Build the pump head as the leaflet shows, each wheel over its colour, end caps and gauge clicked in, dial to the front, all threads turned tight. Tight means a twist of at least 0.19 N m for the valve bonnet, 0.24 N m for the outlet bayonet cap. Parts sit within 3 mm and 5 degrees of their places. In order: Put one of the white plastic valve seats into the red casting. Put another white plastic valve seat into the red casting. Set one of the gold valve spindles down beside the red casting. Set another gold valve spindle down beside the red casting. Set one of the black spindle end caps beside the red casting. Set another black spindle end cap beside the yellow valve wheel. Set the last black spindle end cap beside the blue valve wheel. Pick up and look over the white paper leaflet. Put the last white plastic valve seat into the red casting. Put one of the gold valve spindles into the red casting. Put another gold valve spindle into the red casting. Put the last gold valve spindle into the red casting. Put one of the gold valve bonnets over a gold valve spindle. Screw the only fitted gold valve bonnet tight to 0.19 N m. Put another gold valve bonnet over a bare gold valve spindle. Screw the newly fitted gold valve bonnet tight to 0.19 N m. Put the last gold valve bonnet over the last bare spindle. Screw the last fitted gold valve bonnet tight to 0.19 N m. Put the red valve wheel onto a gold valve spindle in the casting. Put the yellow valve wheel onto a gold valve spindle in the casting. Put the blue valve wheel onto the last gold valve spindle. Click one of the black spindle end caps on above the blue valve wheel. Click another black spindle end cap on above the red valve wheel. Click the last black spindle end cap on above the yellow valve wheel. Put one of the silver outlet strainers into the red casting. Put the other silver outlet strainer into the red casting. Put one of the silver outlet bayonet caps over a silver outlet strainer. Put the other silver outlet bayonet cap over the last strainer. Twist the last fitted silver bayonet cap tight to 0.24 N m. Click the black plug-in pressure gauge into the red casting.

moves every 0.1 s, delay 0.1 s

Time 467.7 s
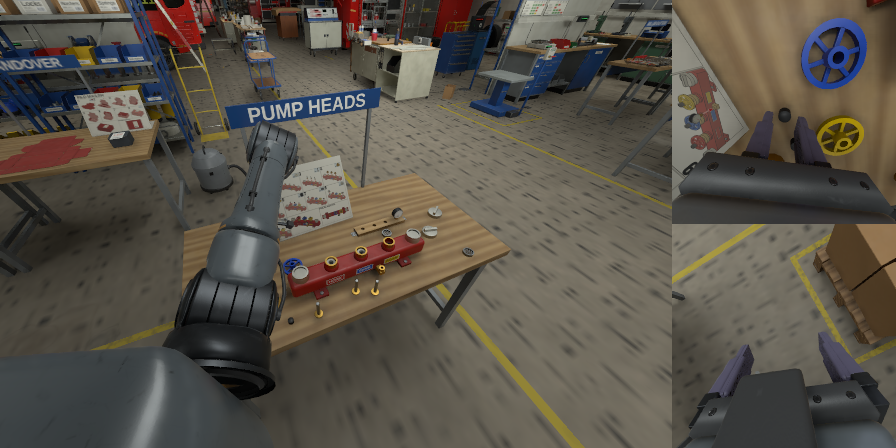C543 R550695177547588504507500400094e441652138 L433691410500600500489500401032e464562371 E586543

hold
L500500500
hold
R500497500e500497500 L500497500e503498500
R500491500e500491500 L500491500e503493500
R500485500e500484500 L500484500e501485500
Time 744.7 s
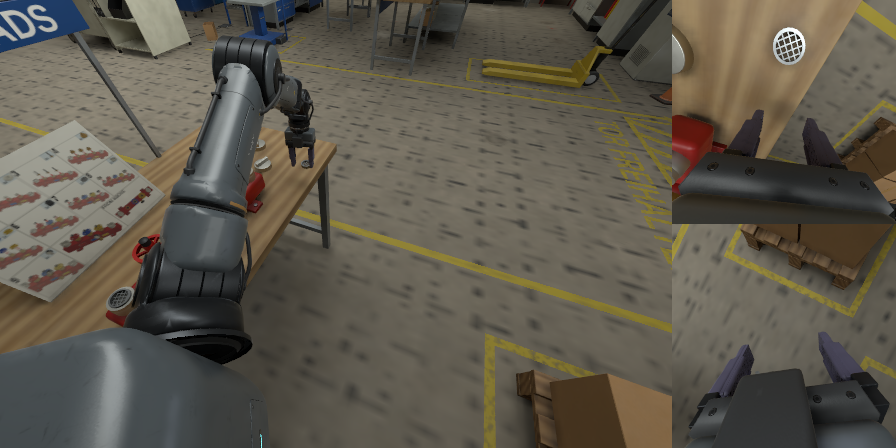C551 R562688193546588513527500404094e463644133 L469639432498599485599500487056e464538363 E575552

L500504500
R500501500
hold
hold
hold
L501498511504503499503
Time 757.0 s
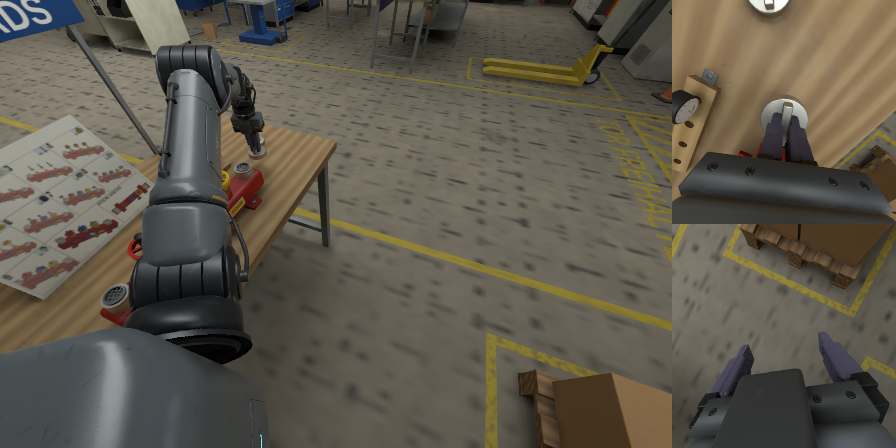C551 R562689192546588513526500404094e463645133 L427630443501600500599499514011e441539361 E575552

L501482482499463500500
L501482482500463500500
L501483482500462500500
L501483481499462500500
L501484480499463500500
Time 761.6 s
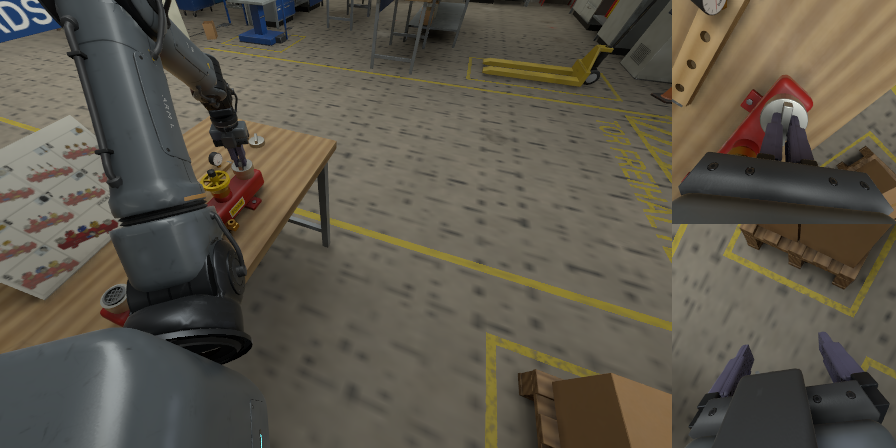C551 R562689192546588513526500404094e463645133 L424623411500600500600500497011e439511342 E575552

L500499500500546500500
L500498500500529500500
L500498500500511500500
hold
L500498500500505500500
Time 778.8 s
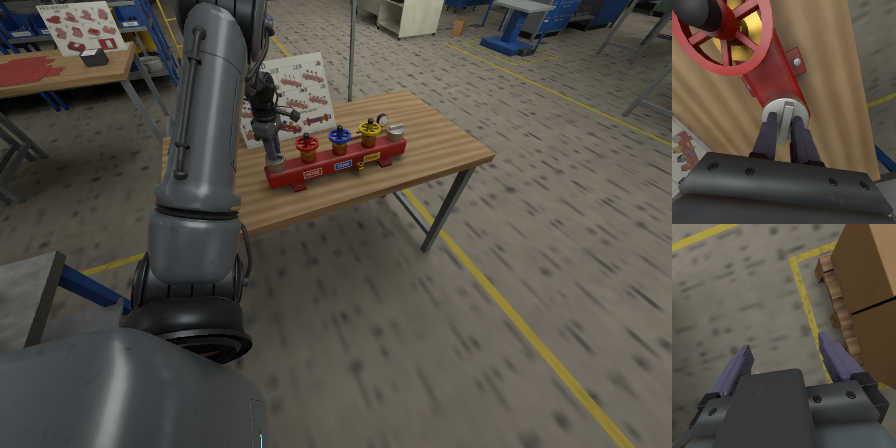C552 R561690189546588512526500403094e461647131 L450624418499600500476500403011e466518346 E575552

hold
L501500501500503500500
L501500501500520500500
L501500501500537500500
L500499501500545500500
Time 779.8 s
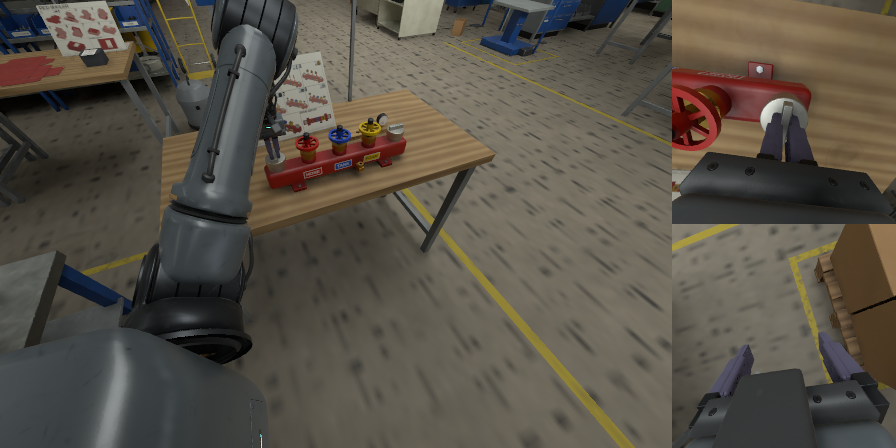C552 R561690189546588512526500403094e461647131 L450624418500600501401500484011e475525350 E575552

L500498500500526500500
hold
hold
hold
L500498500500500501540
L500498500500500501540
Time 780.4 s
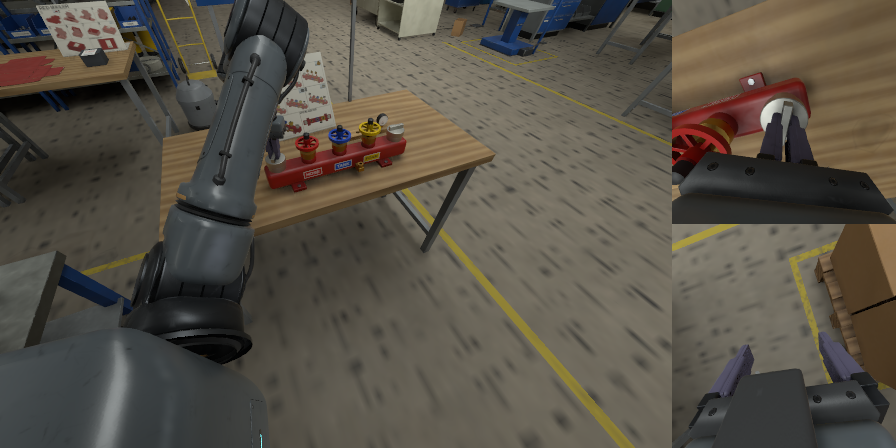C552 R561690189546588512526500403094e461647131 L450624418500600501400500507011e477526350 E575552

L500498500500500500540
L500498500500500500540
L500498500500500500540
L500499500499500500540
L499500500499500500538
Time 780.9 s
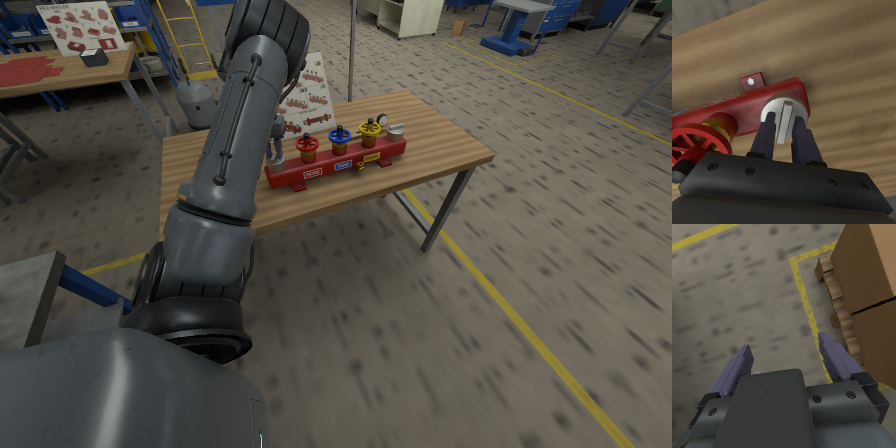C552 R561690189546588512526500403094e461647131 L450623418500600501400500508040e477526350 E575552

hold
L500500500
hold
L500500500500496500500
L500500500501478500500
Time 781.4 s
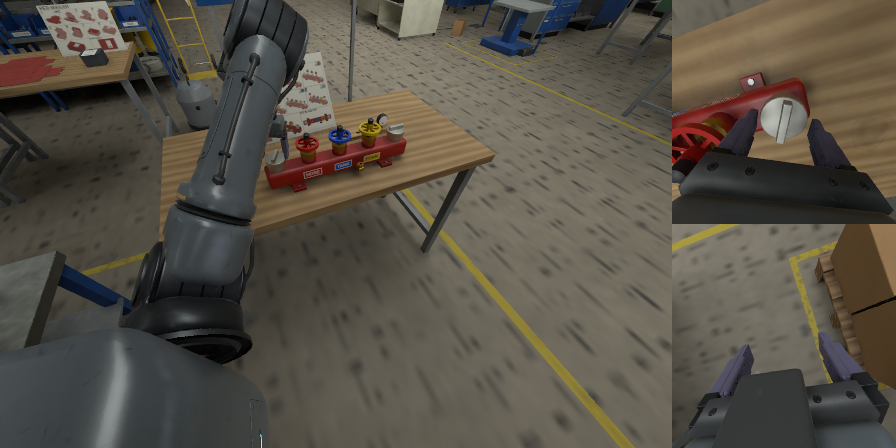C552 R561690189546588512526500403094e461647131 L450623418500600500400500507070e476526350 E575552

L500500500501459500500
L500500500500450500500
L500500500500449500500
L500500500500449500500
L500500500500449500500
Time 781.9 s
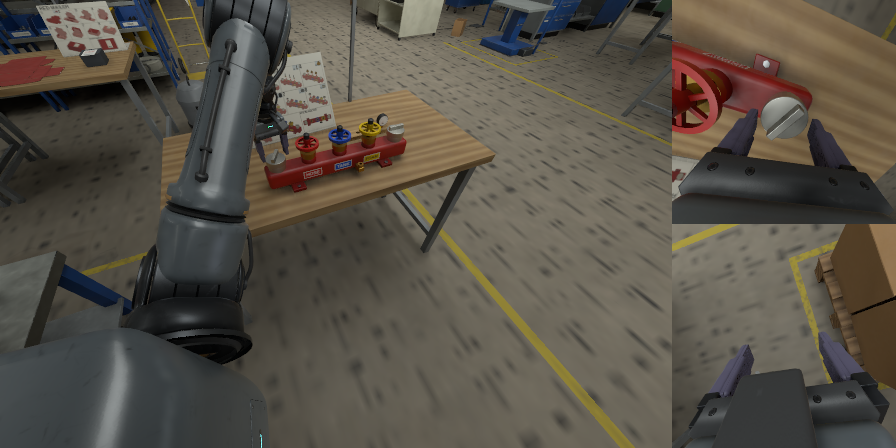C552 R561690189546588512526500403094e461647131 L450623418499600500426500432070e469520348 E575552

L500500500501449500500
L500500500501449500500
L500500500500449500500
L500500500500448500500
L500500500501448500500
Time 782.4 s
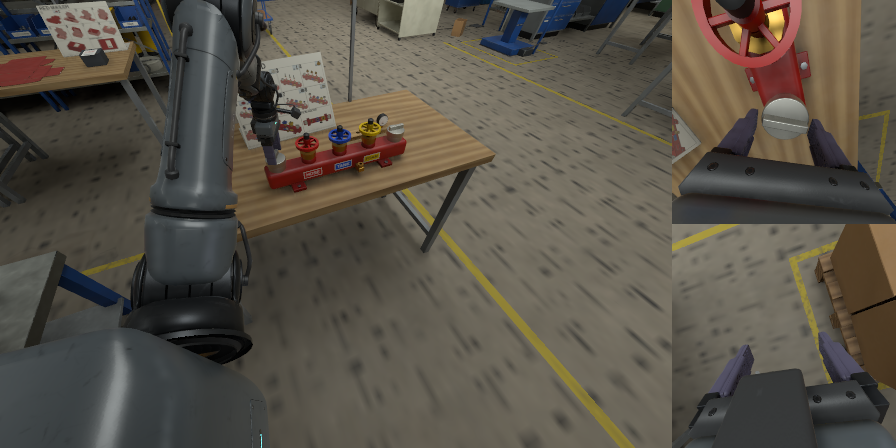C552 R561690189546588512526500403094e461647131 L450624418499600500515500401070e460516346 E575552

L500500500501449500500
L500500500500449500500e486498499
L500500500500449500500
L500500500501449500500
L500500500501453500500
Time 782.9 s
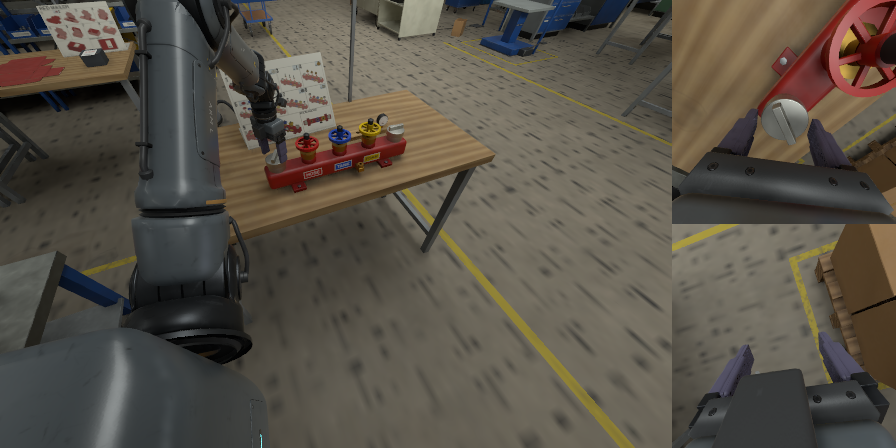C552 R561690189546588512526500403094e461647131 L450624418500600500591500458070e451515345 E575552

L500500500500471500500
L500500500500490500500
hold
L500500500
L500500500500500500460
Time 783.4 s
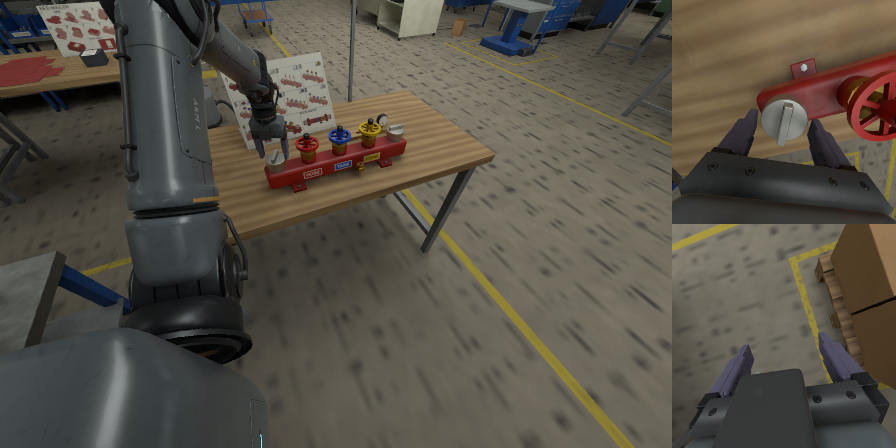C552 R561690189546588512526500403094e461647131 L450624418500600500600500493070e448515345 E575552

L500500500500500500460
L500500500500500500460
hold
L500500500500500500460
L500500500500500500460
L500500500500500500467
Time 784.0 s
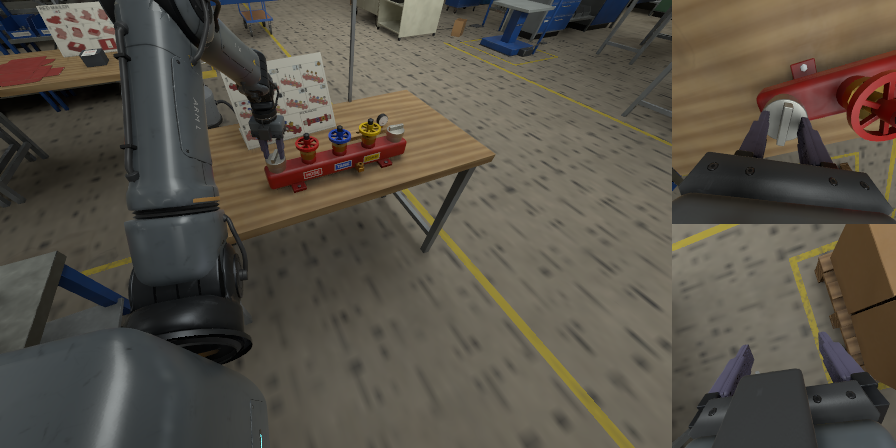C552 R561690189546588512526500403094e461647131 L450624418500600500600500493030e448515345 E575552

hold
hold
hold
L500500500500504500500
L500500500500523500500
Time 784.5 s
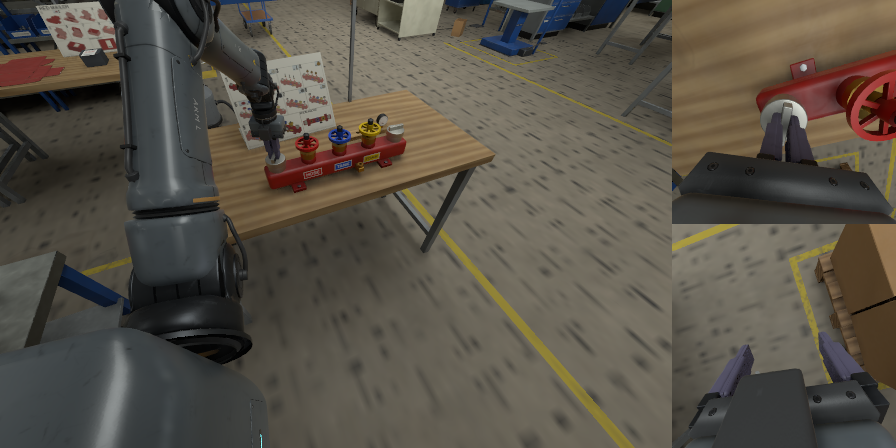C552 R561690189546588512526500403094e461647131 L450624418500600500600500492011e448515345 E575552

L499500500500542500500
L499500500500551500500
L499499500500553501500
L499499500500553501500
L499499501500549501500e521503502
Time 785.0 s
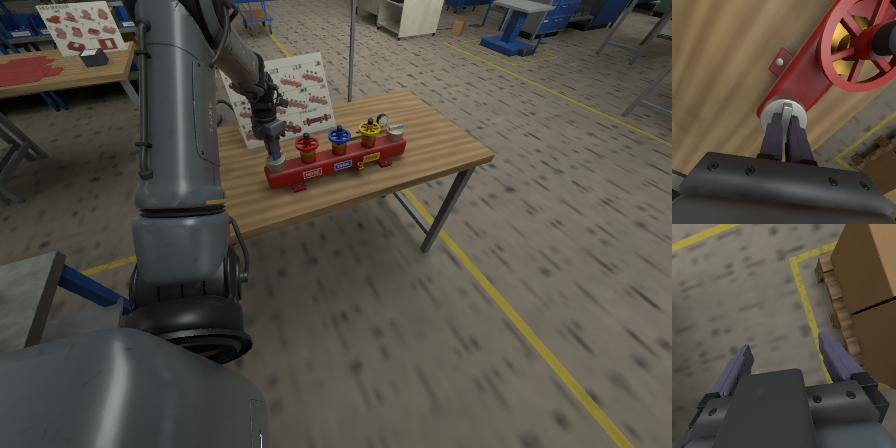C552 R561690189546588512526500403094e461647131 L450624418500600500562500421011e457515345 E575552

L499498501500531501500
L498498501
hold
hold
L499498501500504501512
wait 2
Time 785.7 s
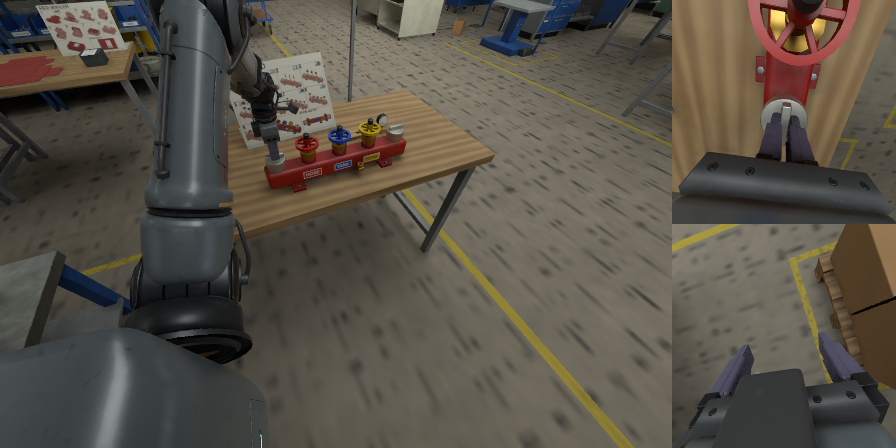C552 R561690189546588512526500403094e461647131 L450624418500600500533500405012e460516346 E575552

hold
hold
hold
L500495500
L500485500
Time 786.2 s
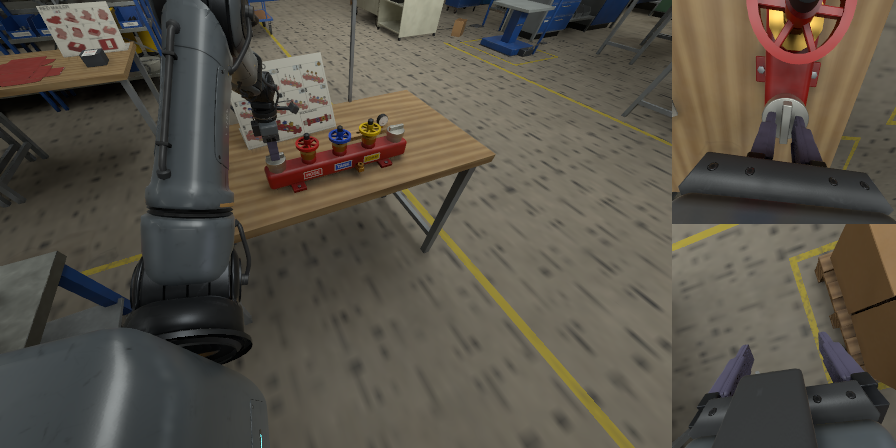C552 R561690189546588512526500403094e461647131 L450623418499600500529500404024e461516345 E575552

L505475505500497499500
L513469514501491497500
L520467522502488496500
L526468528502486496500
L530472532502485496500
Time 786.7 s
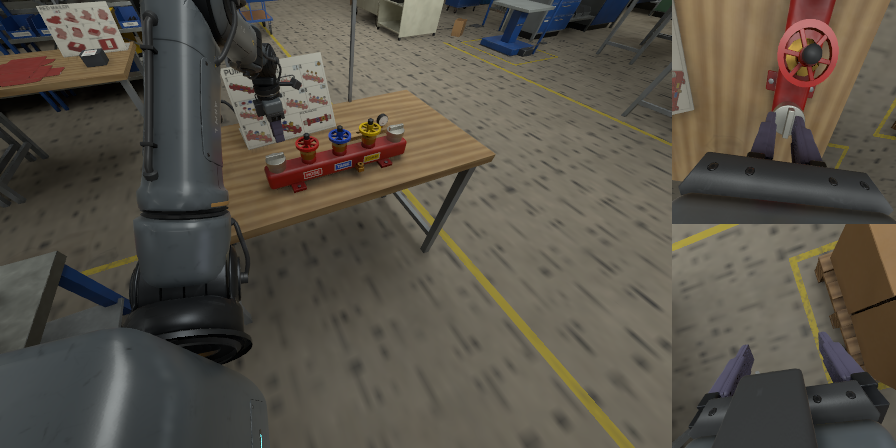C552 R560690189546588512526500403094e461647131 L458607427504600503545501411024e457514344 E575552

L532475535502485496500
L532479536502486496500
L533482537503486497500
L530491533503487497500
L523503525503489497500
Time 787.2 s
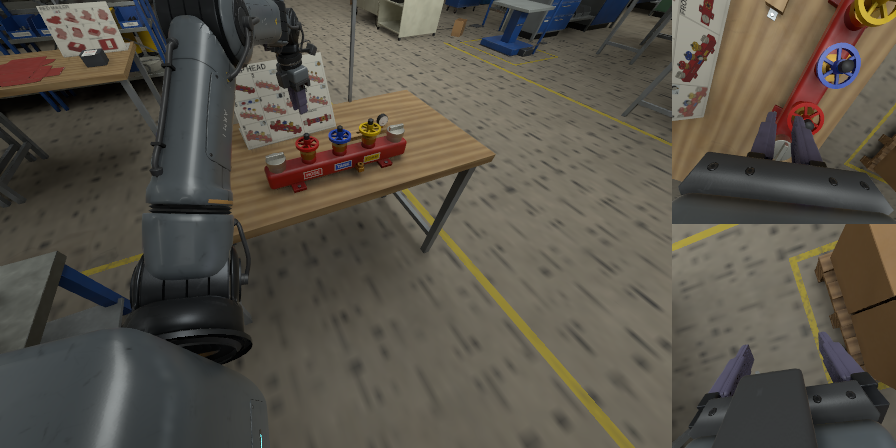C552 R561690189546588512526500403094e461647131 L476596446509599508567500426024e459525353 E575552

L513508515502493498500
hold
L501501501
hold
hold
B500503498
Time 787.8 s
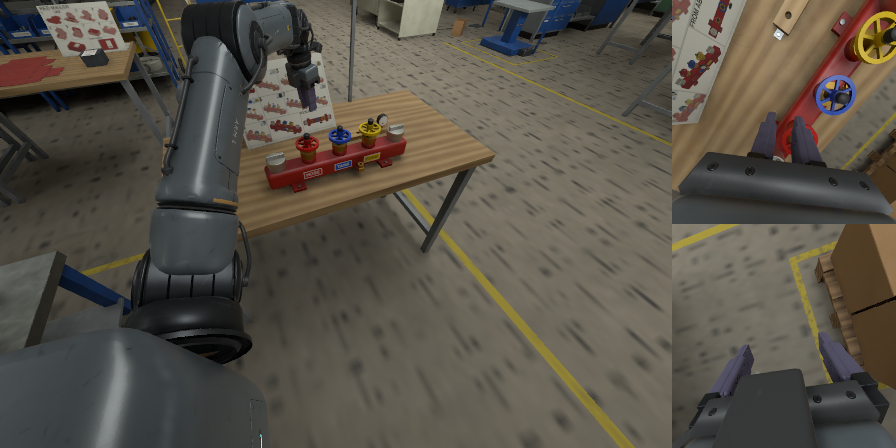C552 R561690189546588512526500403094e461647131 L479598450510599511572500430024e461530355 E575552

B499510493
B499521486
L499498503 B498532479
B498542473
B497550468
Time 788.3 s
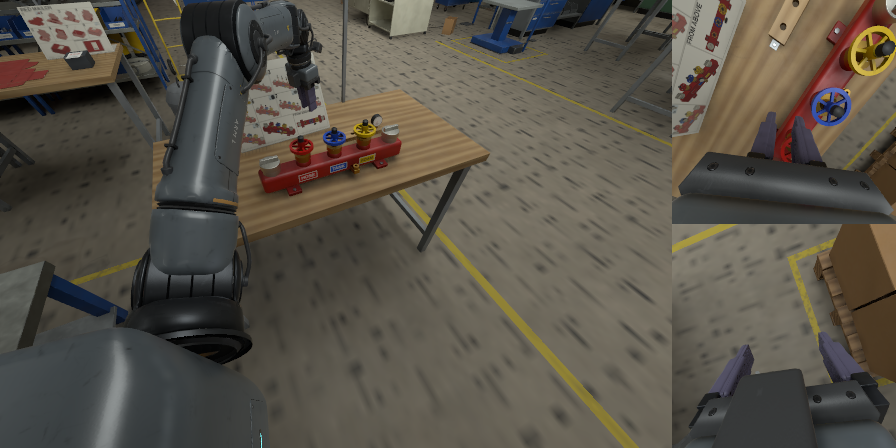C552 R558689191546588512525500403094e456645137 L480597453510599511571500429024e461528361 E575552

B497557463
B498561460
B498564458
B498566457
B498565457
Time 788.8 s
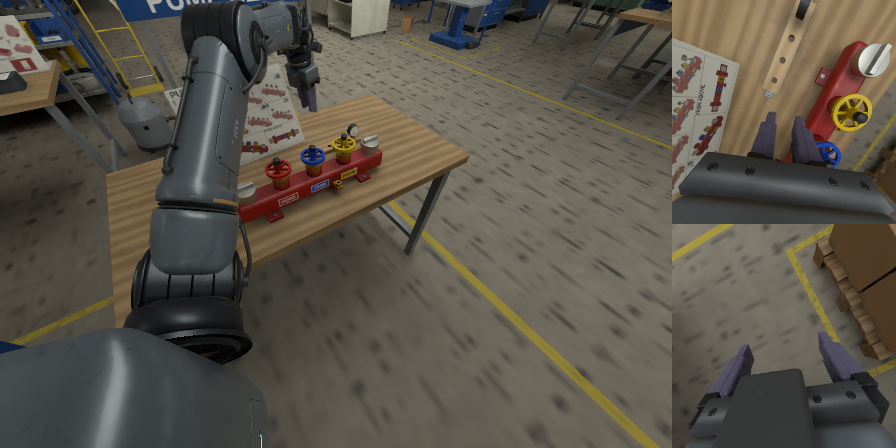C552 R559694194546588511523500403094e455651143 L485602457511599510570500428024e465534367 E575552

B498562459
B497558462
B497552466
B498544471
B499535477
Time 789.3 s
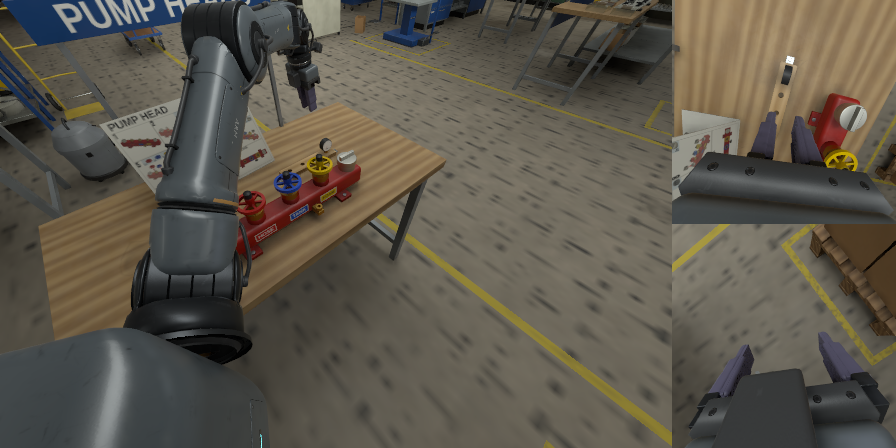C551 R556687193546588512525500403094e455644138 L478595455510599511571500429024e459527362 E575552

B499524483
B499513490
hold
hold
hold
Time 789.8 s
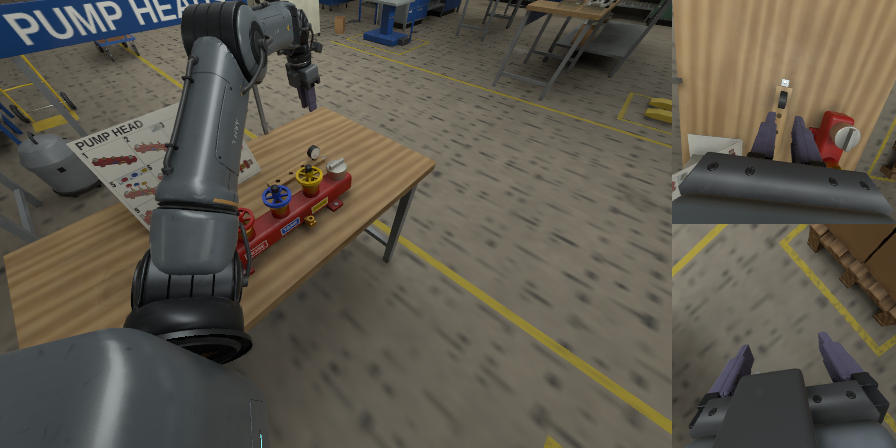C551 R563689191546588513527500404094e465646131 L478597451510599511573500431024e461529356 E575552

hold
hold
hold
hold
L500510500500500500510
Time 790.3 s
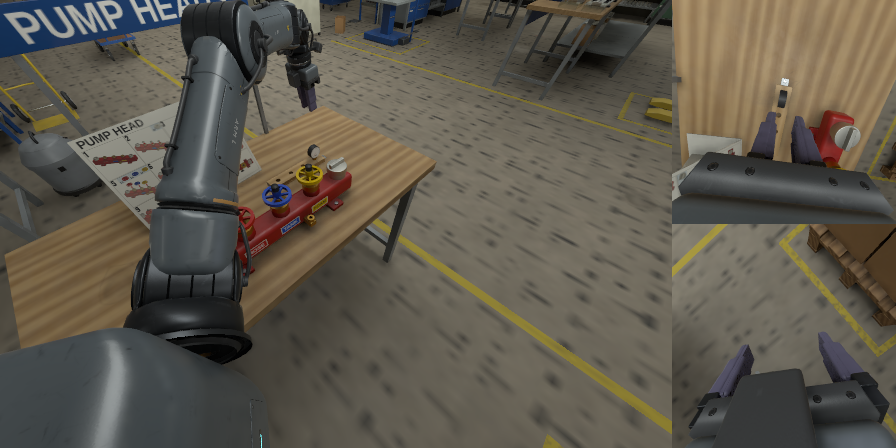C552 R563689192546588513527500404094e465646132 L478597451510599511573500431024e461529356 E575552

L501522501
L501535500
L501543500
L500548500
L500547501
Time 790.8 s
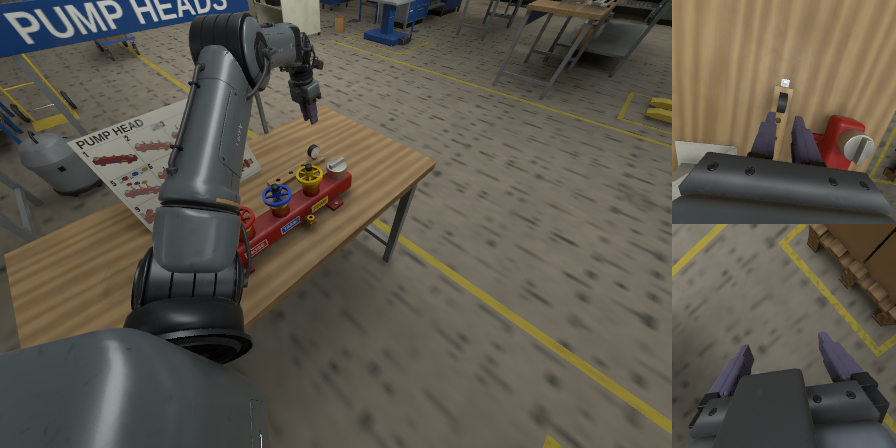C552 R563689192546588513527500404094e465646132 L478614451510599511573500431024e461535360 E575552

L501540501
L501530501
L500515501
L499505500
hold
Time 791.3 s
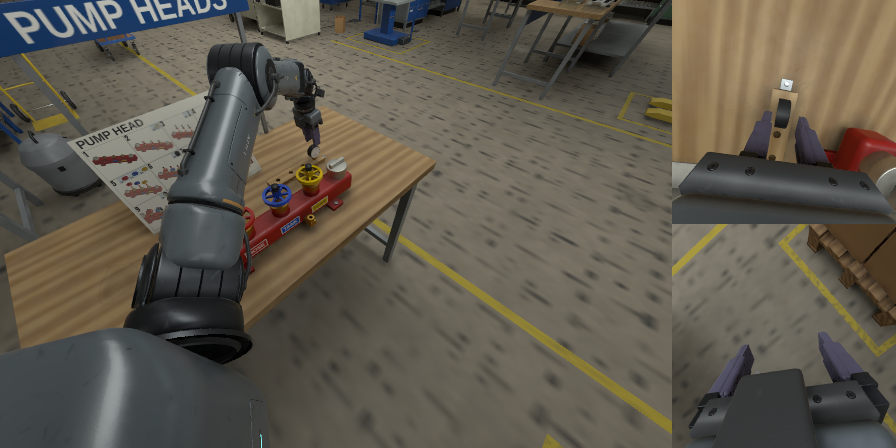C552 R563689192546588513527500404094e465646132 L478630452510599511573500431034e462542362 E575552

hold
hold
hold
L500507501500501500500
L500515501500502500500
L499517501
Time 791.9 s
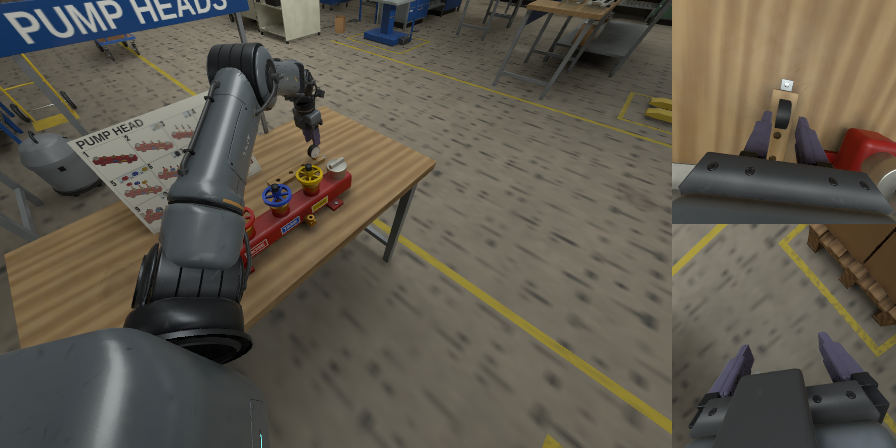C552 R563689192546588513527500404094e465646132 L478632452510599511572500431034e462544363 E575552

L500513501
L500507500
hold
hold
hold
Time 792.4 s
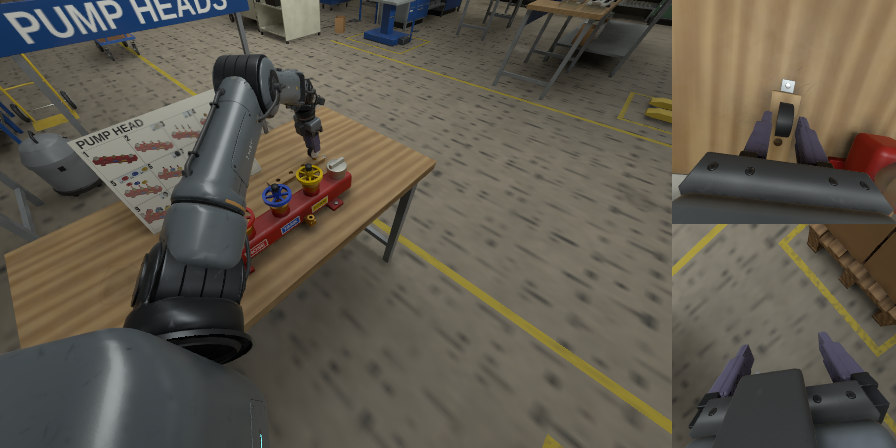C552 R563689192546588513527500404094e465646132 L478637452510599511571500430034e462546364 E575552

L500501500500500500466
hold
L500500500
hold
hold
hold
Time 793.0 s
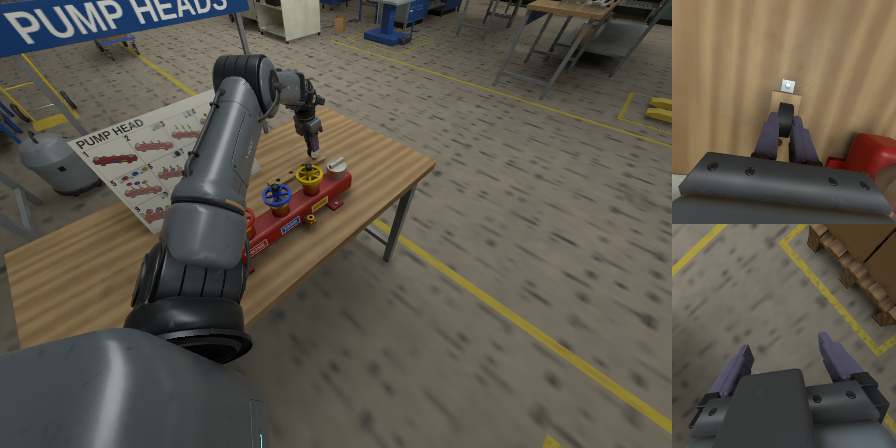C552 R563689192546588513527500404094e465646132 L478637452510599511571500430019e462546364 E575552

L500494500
L500485500
L501475498
L501467493
L501463484
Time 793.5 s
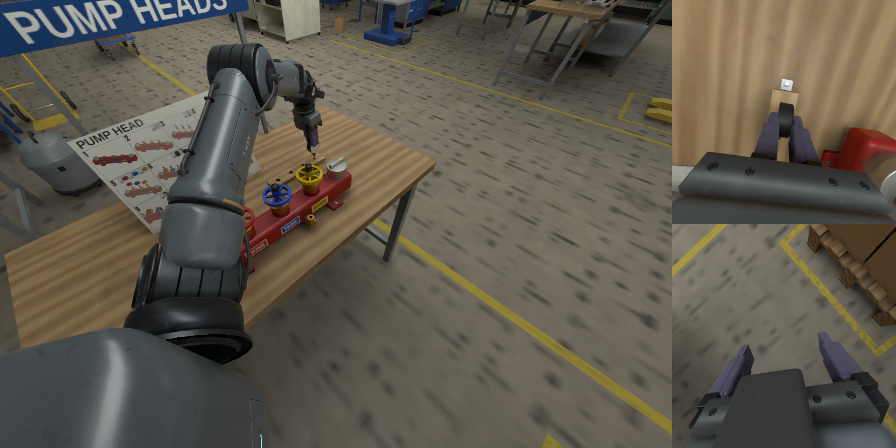C552 R563689192546588513527500404094e465646132 L478627451510599511571500430019e462539361 E575552

L500461475
L500461467
L500463463
L499465460
L500467459
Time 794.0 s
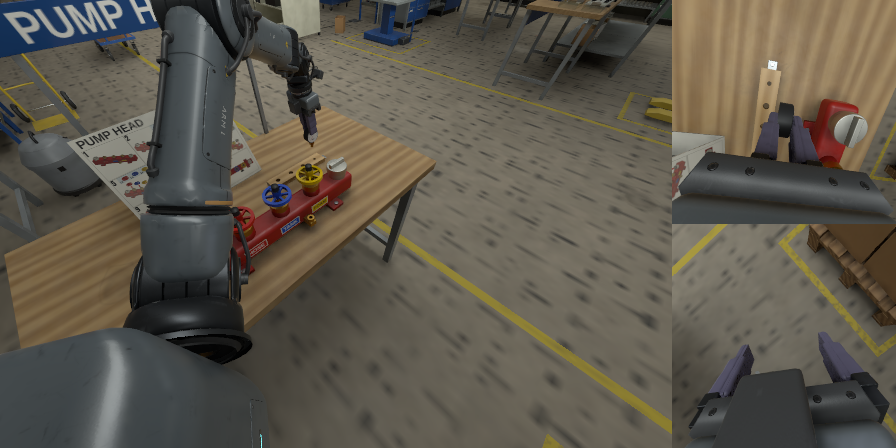C552 R563689192546588513527500404094e465646132 L478607433511599512572501430019e459514345 E575552

L501472461e486468468
L501479465e469480477
L501482468e459490484
L500482466e455496486
L501480458e452499485
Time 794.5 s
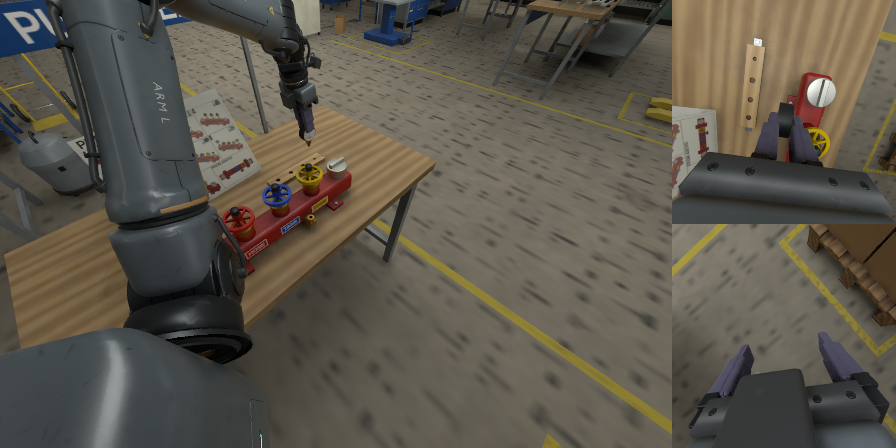C552 R563689192546588513527500404094e465646132 L479594413511599511572500430019e442503332 E575552

L501482452e451503485
L501486449e454507486
L501494448e457513490
L501502448e458521497
L501513452e460531506
